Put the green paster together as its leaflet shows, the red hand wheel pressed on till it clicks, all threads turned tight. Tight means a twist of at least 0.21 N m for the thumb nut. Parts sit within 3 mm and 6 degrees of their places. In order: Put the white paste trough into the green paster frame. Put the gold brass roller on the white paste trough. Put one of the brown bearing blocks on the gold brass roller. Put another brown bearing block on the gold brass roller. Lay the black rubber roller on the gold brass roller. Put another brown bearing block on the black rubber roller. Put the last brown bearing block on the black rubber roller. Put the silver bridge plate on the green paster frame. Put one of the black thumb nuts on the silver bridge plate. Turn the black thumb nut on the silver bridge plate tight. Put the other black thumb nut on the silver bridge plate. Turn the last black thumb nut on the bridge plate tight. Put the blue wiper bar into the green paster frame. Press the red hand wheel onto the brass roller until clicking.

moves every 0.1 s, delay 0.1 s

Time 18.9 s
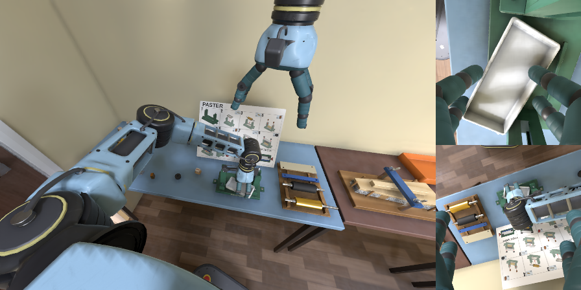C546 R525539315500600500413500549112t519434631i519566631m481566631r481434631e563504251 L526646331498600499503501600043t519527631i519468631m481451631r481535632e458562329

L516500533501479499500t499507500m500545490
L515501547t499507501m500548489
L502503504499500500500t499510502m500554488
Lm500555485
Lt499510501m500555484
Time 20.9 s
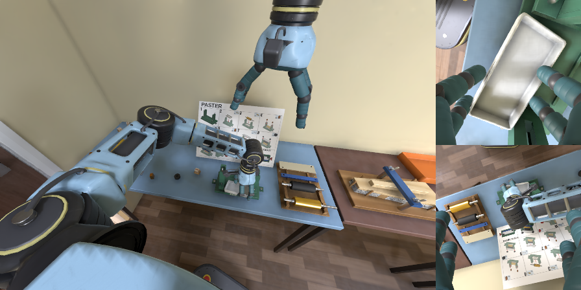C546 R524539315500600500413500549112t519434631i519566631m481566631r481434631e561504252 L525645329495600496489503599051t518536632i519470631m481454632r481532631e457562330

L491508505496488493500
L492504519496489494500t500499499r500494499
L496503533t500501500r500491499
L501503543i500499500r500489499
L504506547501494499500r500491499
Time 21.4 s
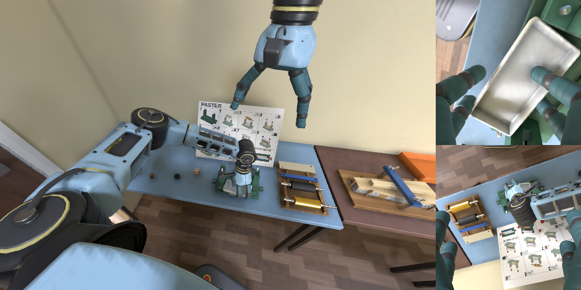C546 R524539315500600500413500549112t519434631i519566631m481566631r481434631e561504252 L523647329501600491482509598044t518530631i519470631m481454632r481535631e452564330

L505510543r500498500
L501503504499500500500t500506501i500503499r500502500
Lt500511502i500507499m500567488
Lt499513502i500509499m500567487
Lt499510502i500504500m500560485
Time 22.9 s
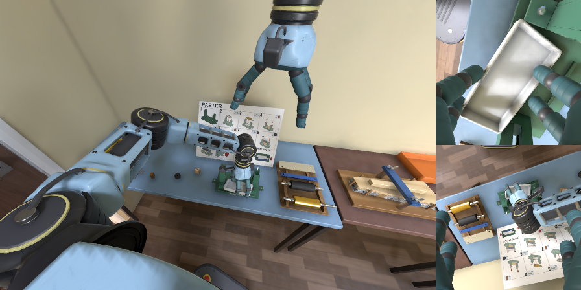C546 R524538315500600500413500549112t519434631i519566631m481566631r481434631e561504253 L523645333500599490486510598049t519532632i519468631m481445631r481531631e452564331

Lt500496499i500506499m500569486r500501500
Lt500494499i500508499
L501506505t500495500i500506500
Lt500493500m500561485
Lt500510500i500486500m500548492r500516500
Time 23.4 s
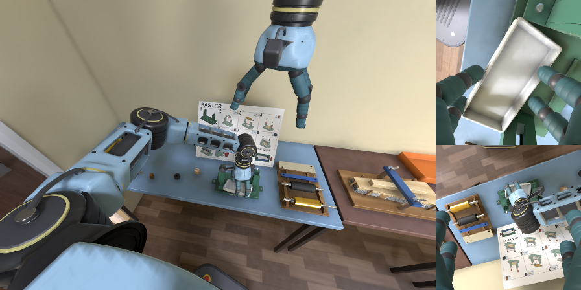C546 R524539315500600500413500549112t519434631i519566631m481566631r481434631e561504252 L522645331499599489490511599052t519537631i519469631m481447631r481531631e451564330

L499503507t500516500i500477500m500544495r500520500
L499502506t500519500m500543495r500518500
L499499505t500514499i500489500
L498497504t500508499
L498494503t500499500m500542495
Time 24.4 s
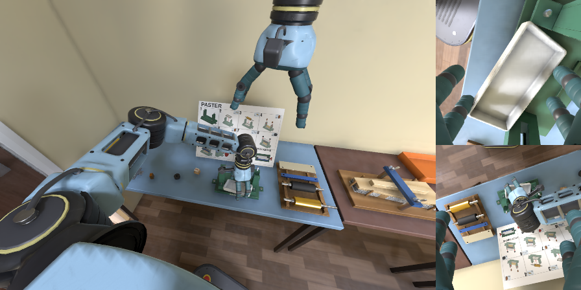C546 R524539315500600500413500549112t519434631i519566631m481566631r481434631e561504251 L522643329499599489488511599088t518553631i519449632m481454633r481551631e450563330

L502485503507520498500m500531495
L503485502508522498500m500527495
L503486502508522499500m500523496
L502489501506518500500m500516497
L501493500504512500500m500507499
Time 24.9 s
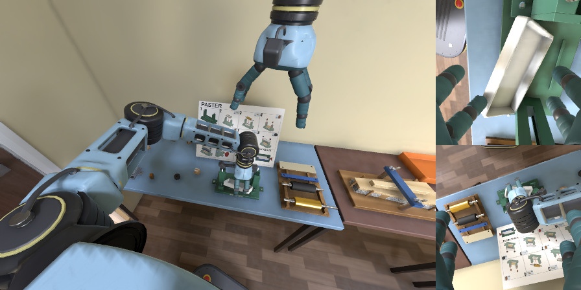C546 R524539314500600500413500549112t519434631i519566631m481566631r481434631e561503250 L522637329500600497514503599087t518551631i519449632m481471631r481551631e450559329

Lm500499500
Lm500493501
Lm500487502
Lm500481501
Lm500481500
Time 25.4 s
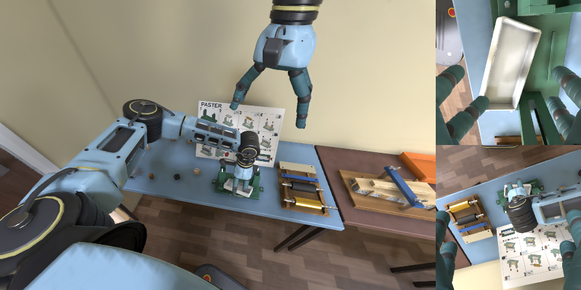C546 R524539314500600500413500549112t519434631i519566631m481566631r481434631e561503250 L523636329500600500524500597087t518551631i519449632m481469631r481551631e450558329

Lm500485499
hold
L500500498
hold
hold
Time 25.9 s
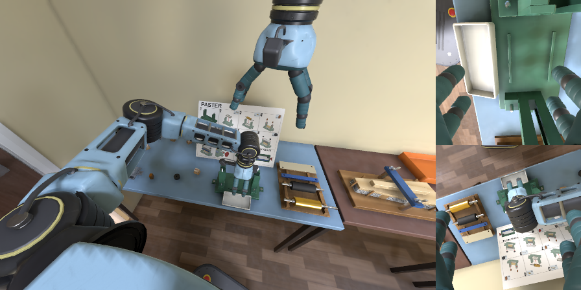C546 R524539314500600500413500549112t519434631i519566631m481566631r481434631e561503250 L523636329500600501524499597087t518551631i519449632m481450631r481551631e450558329

hold
L501504490505499499500t500495500i500504500m500505500r500495500
L501509480510499499500
L502514469516498498500t500495500m500505500
L502518463519498497500i500504500r500497500
L503520464519498496500t500497500m500504500r500496500e522506498
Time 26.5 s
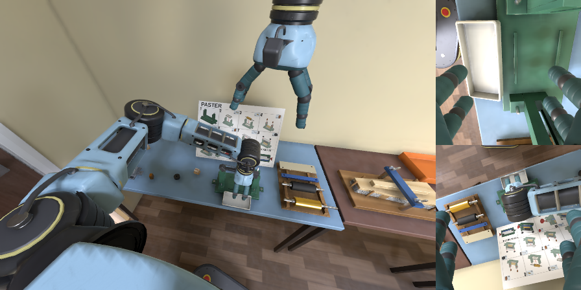C547 R524539314500600500413500549112t519434631i519566631m481566631r481434631e561503250 L523638326500600507523493597080t518547631i519451632m481453631r481547631e451558329

L503522470516499496500t500493500i500510500m500511500r500489500
L503522481511499497500t501500500i500501500m500500501r500499500
L502522492t500502500m500497500r500502500
L501521500503500499500m500495500
L500520503
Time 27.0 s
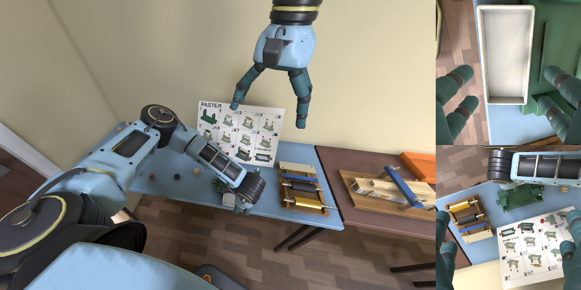C546 R524539314500600500413500549112t519434631i519566631m481566631r481434631e561503250 L524647315505596529520471594071t519544631i519457632m481458632r481542631e458562328

L500514502
Lr500501500
hold
hold
hold
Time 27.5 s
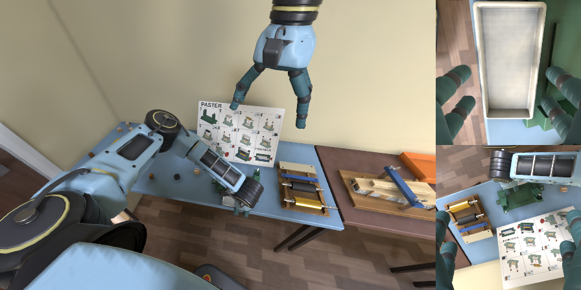C546 R524539314500600500413500549112t519434631i519566631m481566631r481434631e561503250 L524652316505595530520470593074t519545631i519455632m481455631r481545631e459565327

L500500500t500488500i500511500m500511500r500488500
L500500500499500499500m500512500
Lt500488500i500511500m500511500r500489500
Lt500495500i500504500m500505500r500495500
L500499499500500500500t500499500m500501500r500499500
Lt500495499i500509498m500509498r500491498
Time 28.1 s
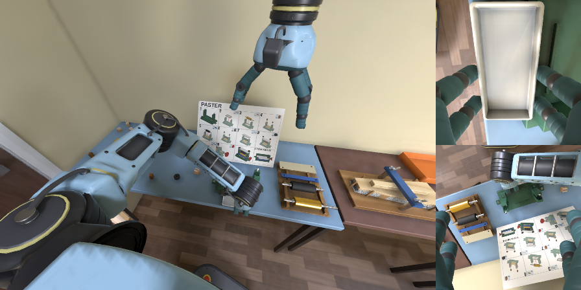C546 R524539314500600500413500549112t519434631i519566631m481566631r481434631e561503250 L524653317506596529520470593054t519534631i519464632m481465631r481535631e458565327

Lt500490498i500517497m500517497r500483497
Lt500486497i500522495m500522495r500479495
hold
hold
L500494500495500501500
L499488501489500502500
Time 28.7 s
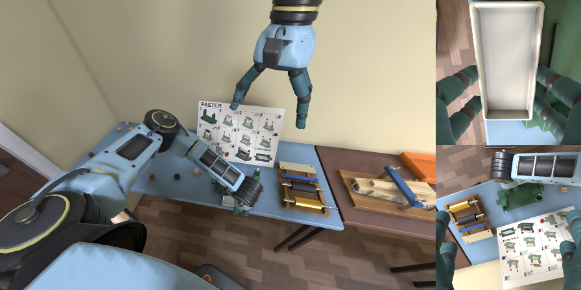C546 R524539314500600500413500549112t519434631i519566631m481566631r481434631e561503250 L524652317506596529520470593051t519532631i519466631m481466631r481533631e458565327

L499480503482500504500
L499476505479500504500
L501477510480500503500
L502482514485500502500
L503489518491500501500
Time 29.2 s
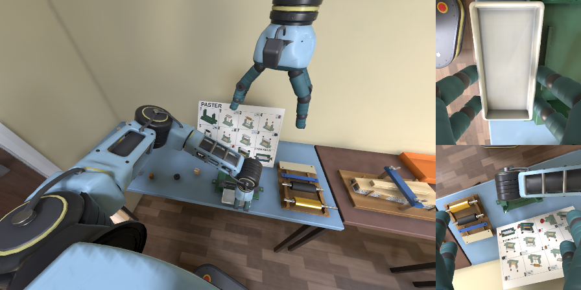C546 R524539314500600500413500549112t519434631i519566631m481566631r481434631e561503250 L523646318501600508521492597051t519532631i519466631m481466631r481533631e454562328

L503495518
L503498513
hold
hold
hold
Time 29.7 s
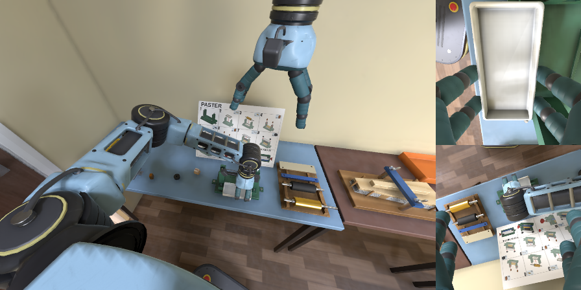C546 R524539314500600500413500549112t519434631i519566631m481566631r481434631e561503250 L524644324500600500521500598051t519532631i519466631m481466631r481533631e453561328

hold
L500499500
L500499502
L501499504
L501499506
L501499506
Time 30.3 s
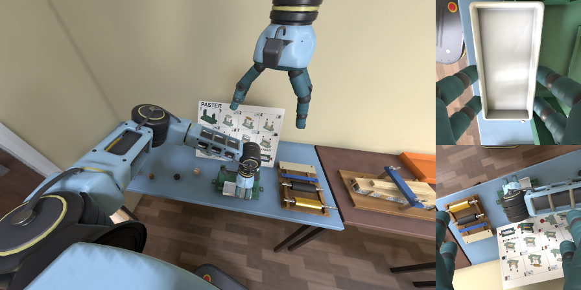C546 R524539314500600500413500549112t519434631i519566631m481566631r481434631e561503250 L525644325500600500521499598051t519532631i519466631m481466631r481533631e453561329

L501499506
L501500505
hold
hold
hold
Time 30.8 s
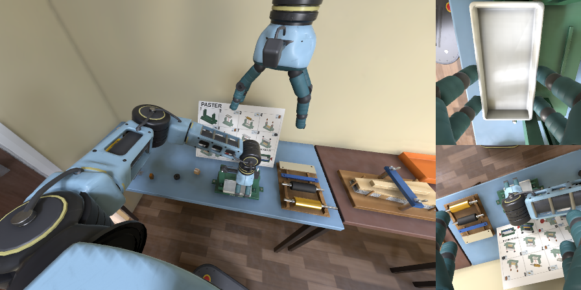C546 R524539314500600500413500549112t519434631i519566631m481566631r481434631e561503250 L525644328500600500521500598051t519532631i519466631m481466631r481533631e453561328

hold
L501500504
L502502510
L504504515
L504505517
L504506517
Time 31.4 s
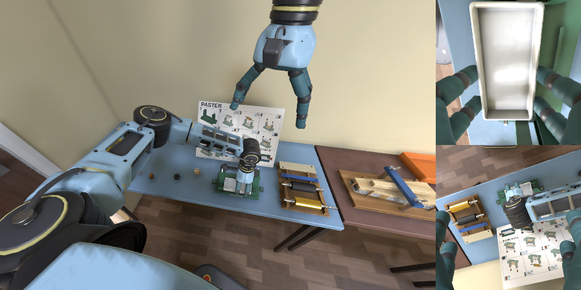C546 R524539314500600500413500549112t519434631i519566631m481566631r481434631e561503250 L525644330500600500521500598051t519532631i519466631m481466631r481533631e454562328

L504506516500500500500
L503507513
L502508510
L501509506
L501510503
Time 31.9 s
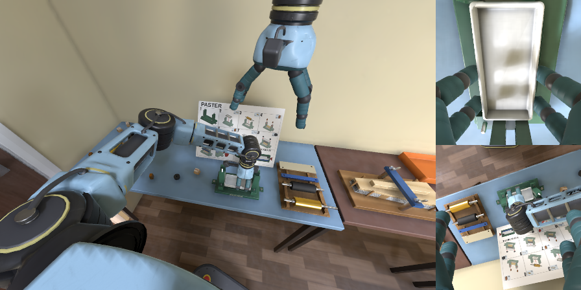C546 R524539314500600500413500549112t519434631i519566631m481566631r481434631e561503250 L527648337500600500521500598051t519532631i519466631m481466631r481533631e456564328

L500507500
L500504499
hold
hold
hold
hold
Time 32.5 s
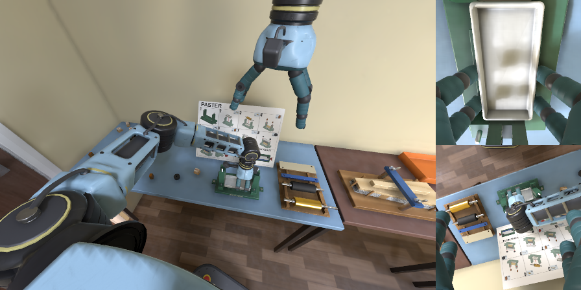C546 R524539314500600500413500549112t519434631i519566631m481566631r481434631e561503250 L527650338500600500521500598051t519532631i519466631m481466631r481533631e457565327

L501500498
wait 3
Lt500491498i500516497m500516497r500485497
L500499498t500497499i500505499m500505499r500495499
Lt500501500i500499500m500499500r500501500
L500497499t500503500i500497500m500497500r500503500
L500488499t500505500i500495500m500495500r500505500
L500476499t500512500i500488500m500488500r500512500e499485503
L500459499t500510500i500492500m500491500r500510500e494478504
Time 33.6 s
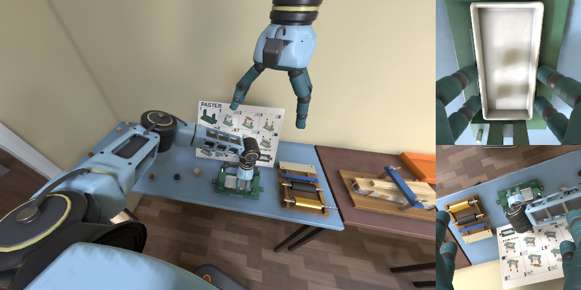C546 R524539314500600500413500549112t519434631i519566631m481566631r481434631e561503250 L527650337500600500521500598057t519536631i519463631m481463631r481536631e457565327

L500444499m500495500r500507500e492471504
L500433499r500502500e489470503
L498429498499502500500e488469501
L487433498497511501500
L472439498494523501500
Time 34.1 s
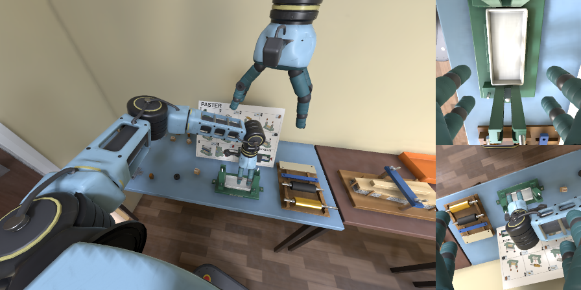C546 R524539314500600500413500549112t519434631i519566631m481566631r481434631e561503250 L527629337501600501521499598075t519545631i519455631m481455631r481545631e453554329

L452451498490538500500
L436463498486550498500
L426473496484557496500
L421480495484559494500
L419488491485556492500
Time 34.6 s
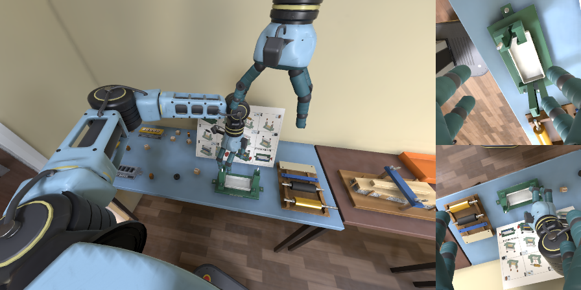C546 R524539314500600500413500549112t519434631i519566631m481566631r481434631e561503250 L512610337499600490559508580075t519545631i519455631m481455631r481545631e435548328

L419497488486550491500
L419508484488543492500
L421516481490536492500
L423524479492529493500
L426531477493523494500
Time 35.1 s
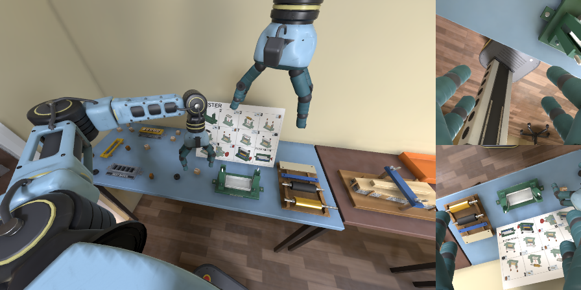C546 R524539314500600500413500549112t519434631i519566631m481566631r481434631e561503250 L477609333497596472598508517075t519545631i519455631m481455631r481545631e409552317

L430534476495518496500
L436535477496515497500
L448529480498511498500
L462522485498508498500
L478513490
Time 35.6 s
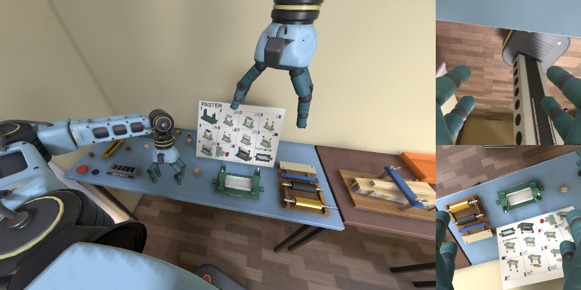C546 R524539314500600500413500549112t519434631i519566631m481566631r481434631e562503250 L451622325496594467600501491075t519545631i519455631m481455631r481545631e392554300

hold
L496502497
L499500498
hold
hold
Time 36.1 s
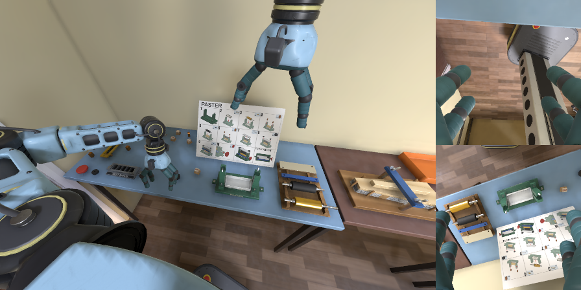C546 R524539314500600500413500549112t519434631i519566631m481566631r481434631e561503250 L445625323496594466599500487075t519545631i519455631m481455631r481545631e389554295

R502500499
R508505503500503501500
R520515510500509502500e516511508
R535530518500516503500e531522513
R551548525500523504500e544534517
R566567529500531505500e555548517
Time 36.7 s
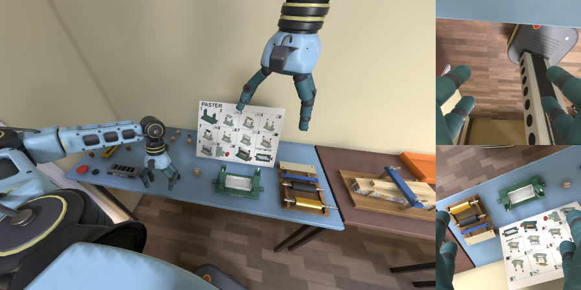C546 R529543317498600500417499555112t519434631i519566631m481566631r481434631e566506252 L445625323496594466599500487075t519545631i519455631m481455631r481545631e390554296

R577586529499537505500e562562513
R584604523499542504500e565574506
R588618512499545502500e564583497
R588628499498546500500e559588486
R583629485498545498500e552587475
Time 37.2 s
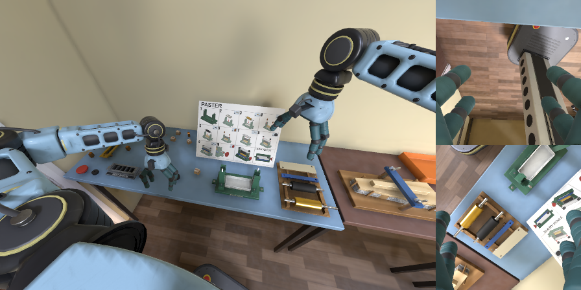C546 R555572327492600500448496585112t519434631i519566631m481566631r481434631e590530256 L445625323496594466599500487075t519545631i519455631m481455631r481545631e389554295

R575623472498542496500e542580469
R565609464498536494500e533568464
R552590462498530494500e524556464
R539567466499522495500e516541471
R525543476499514496500e509526480
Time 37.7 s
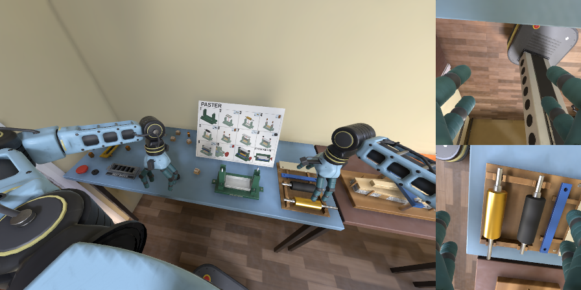C546 R587623319496600500506500600112t519434631i519566631m481566631r481434631e606560244 L444625323496594466599500487075t519545631i519455631m481455631r481545631e389554295

R513523486500508497500
hold
hold
L500499499
hold
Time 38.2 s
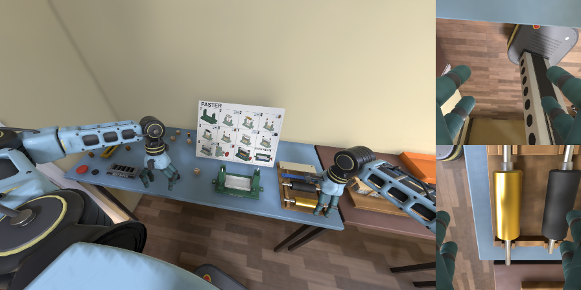C546 R593635313500600500519500598112t519434631i519566631m481566631r481434631e609567239 L445625323496594466599500487075t519545631i519455631m481455631r481545631e389554295

hold
hold
hold
R500498498
hold
R501499497
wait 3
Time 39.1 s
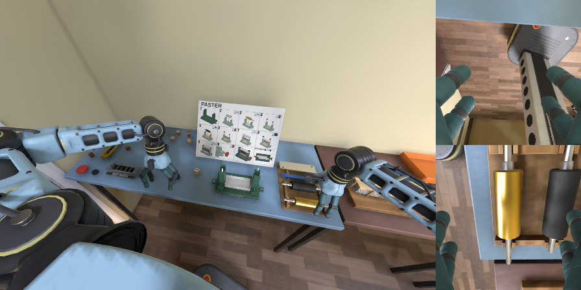C546 R593634313500600500519500598112t519434631i519566631m481566631r481434631e609567238 L444625323496594466599500487075t519545631i519455631m481455631r481545631e389554295

R500500499t500501500i500499500m500499500r500501500
R500507499t500512500i500488500m500488500r500512500
R500514499
R500520499t500511500i500489500m500489500r500511500
R500521498t500501500i500500499m500500499r500500499
R499515498500499501500t500512501i500482501m500482501r500518501
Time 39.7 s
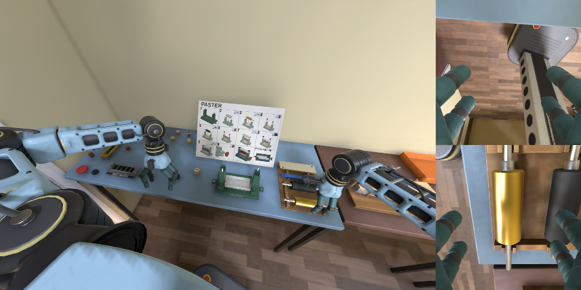C546 R593639313500600500519500598091t519447631i519554632m481554632r481446632e608568239 L444625323496594466599500487075t519545631i519455631m481455631r481545631e389554295

Rt500504500i500496500m500496500r500504500
Ri500497499
R500501499500500500500t500512499i500480498m500480498r500520498
Rt500499499i500502499m500502499r500498499
hold
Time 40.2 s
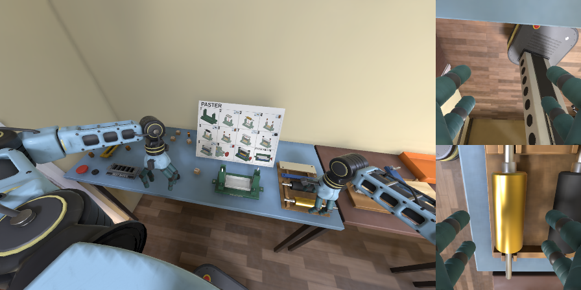C546 R593642313499600500519500598066t519457632i519540632m481540632r481460632e608570239 L444625323496594466599500487075t519545631i519455631m481455631r481545631e389554295

hold
hold
R501506498
R501511498500501499500
R501511498
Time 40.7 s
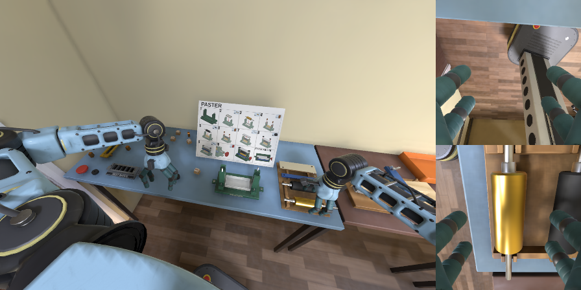C546 R593643313500600500519500598082t519451631i519549631m481549631r481451631e608570239 L445625323496594466599500487075t519545631i519455631m481455631r481545631e389554295

R501507499
hold
hold
hold
hold
R500507499501500501500t500513500i500487500m500488500r500512500
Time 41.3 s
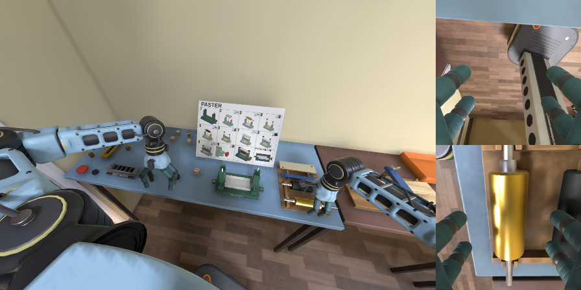C546 R594645313501600500520500598082t519451631i519549631m481549631r481451631e607571240 L444625323496594466599500487075t519545631i519455631m481455631r481545631e389554295

R500514499
R500515499t500512500i500488500m500488500r500512500
R500512499t500512500i500488500m500488500r500512500
Rt500512500i500488500m500488500r500512500
Rt500511500i500488500m500488500r500512500
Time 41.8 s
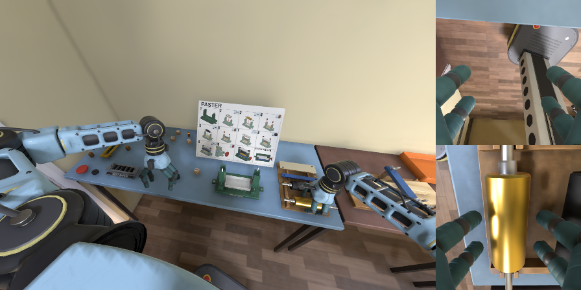C546 R593649313500600500520500598053t519466631i519536631m481536631r481464631e606573240 L444625323496594466599500487075t519545631i519455631m481455631r481545631e389554295

Rt500505500i500495500m500495500r500505500
R500500499t500499500i500495500m500495500r500505500
Rt500504499i500494499m500494499r500505499
Rt500511497i500484496m500484496r500515496
Rt500518494i500476491m500476491r500525491
R500498498t500518494i500474490m500475490r500526490
R500487498
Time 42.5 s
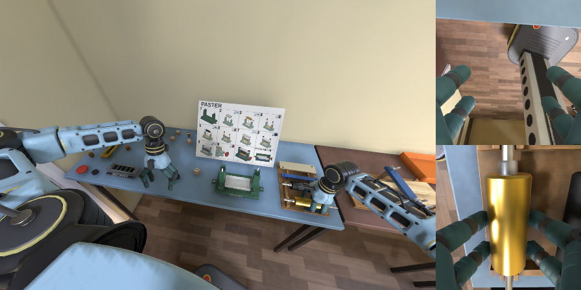C546 R593650313500600500520500598034t519475631i519525631m481525631r481475631e606574240 L444625323496594466599500487075t519545631i519455631m481455631r481545631e389554295

R500473498
R499456498500502500500e508480498
R496442496500504500500
R491432492500507500500
R483428487500510500500
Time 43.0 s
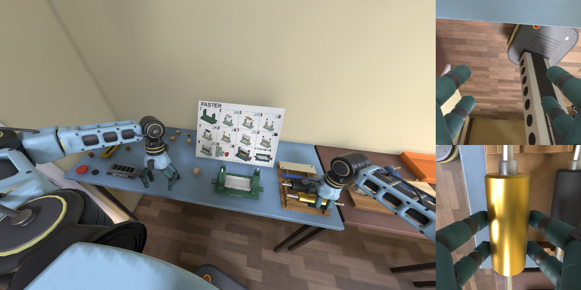C546 R593640312500600500521500598033t519476630i519525631m481525631r481475631e608569238 L444625323496594466599500487075t519545631i519455631m481455631r481545631e389554295

R468438476500511500500
R452454466500511500500e509486488
R440473457499510501500e506492491
R433485453499509501500e503498495
R430491451499509501500e499500502
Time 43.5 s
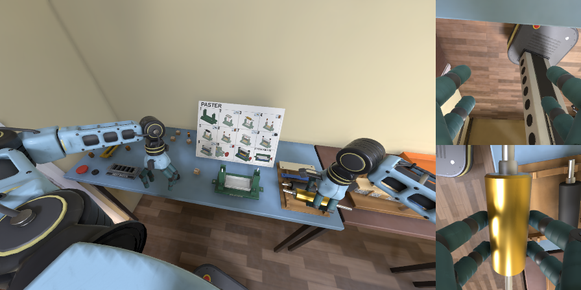C546 R577618302500600501535499594033t519476630i519525631m481525631r481475631e612562234 L444625323496594466599500487075t519545631i519455631m481455631r481545631e389554295

R430492452499509501500e495501509
R432485457500508501500
R436477464500508501500
R448473474500506501500
R461474483499505501500
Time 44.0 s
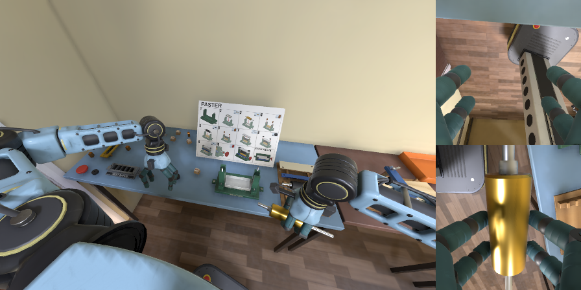C546 R550613286500600501546499589033t519476630i519525631m481525631r481475631e611561237 L445625323496594466599500487075t519545631i519455631m481455631r481545631e389554295

R477481491
hold
hold
hold
hold
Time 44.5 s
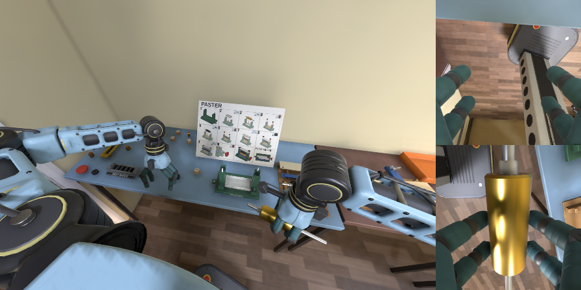C546 R543608283500600500549500587033t519476630i519525631m481525631r481475631e607560243 L445625323496594466599500487075t519545631i519455631m481455631r481545631e389554295

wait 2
B500500501
B506502507
B517505519
B530508533
B541511544
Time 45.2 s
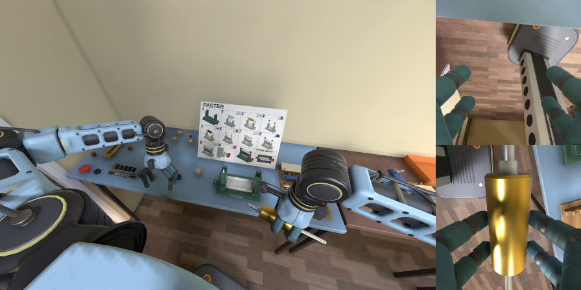C546 R542607283500600500549500587033t519476630i519525631m481525631r481475631e607560247 L445625324496594466599500487075t519545631i519455631m481455631r481545631e389554297

B548513551
B551515555
B550515555
B546514551
B539511543
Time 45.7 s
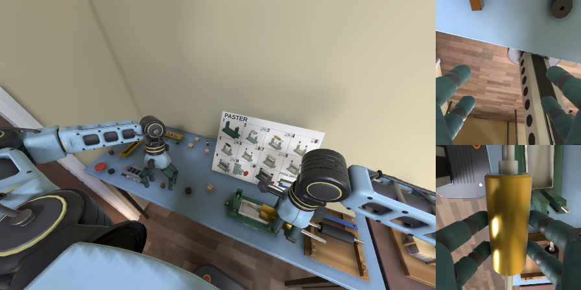C547 R542608283500600499549501587033t519476630i519525631m481525631r481475631e607560242 L444625323496594465599500487075t519545631i519455631m481455631r481545631e389554295

B529508533
B517505520
hold
hold
hold
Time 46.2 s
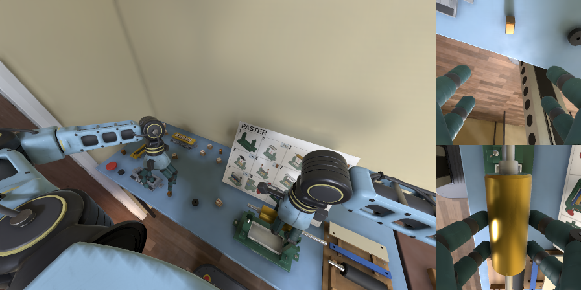C547 R542608282500600499549501587033t519476630i519525631m481525631r481475631e607559241 L444625322496594465599500487075t519545631i519455631m481455631r481545631e389554293

hold
hold
hold
hold
hold
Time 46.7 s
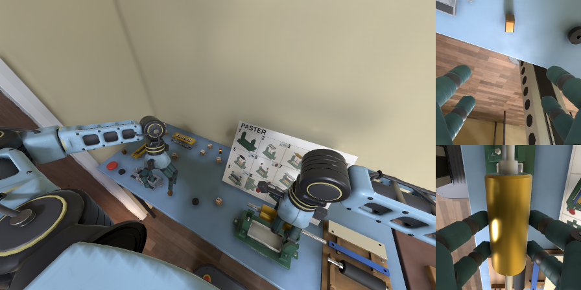C546 R542608283500600500549500587033t519476630i519525631m481525631r481475631e607560243 L445625323496594466599500487075t519545631i519455631m481455631r481545631e389554295

hold
hold
hold
R501509499
R501520499
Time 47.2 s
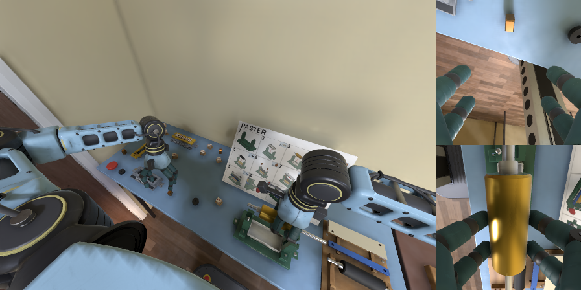C546 R542608283500600500549500587033t519476630i519525631m481525631r481475631e607560243 L445625323496594466599500487075t519545631i519455631m481455631r481545631e389554295

R502531499
R502536500
R502537500
R502535499
R501532499
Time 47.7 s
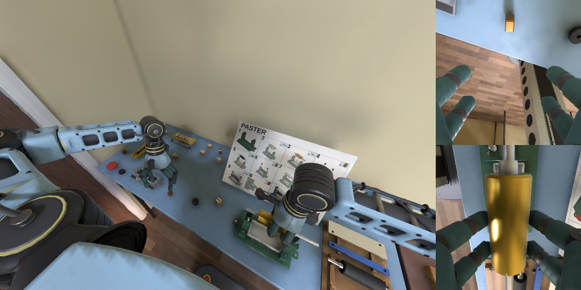C546 R543619283500600499549501587033t519476630i519525631m481525631r481475631e607565242 L445625323496594466599500487075t519545631i519455631m481455631r481545631e389554295

R501530498
R500533498
R500537498
R500540499e496514499
R500539499
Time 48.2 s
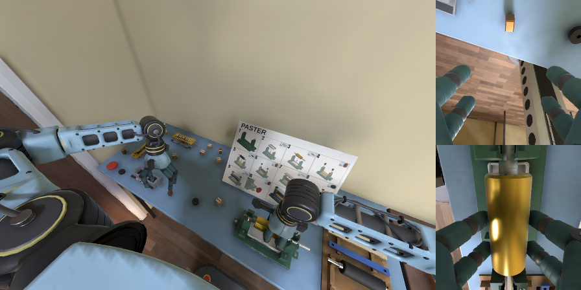C546 R543634283500600499549500587033t519476630i519525631m481525631r481475631e606572241 L445625323496594466599500487075t519545631i519455631m481455631r481545631e389554295

R501532499
R500523498t500516495i500474489m500475490r500524491
R500512498
hold
hold
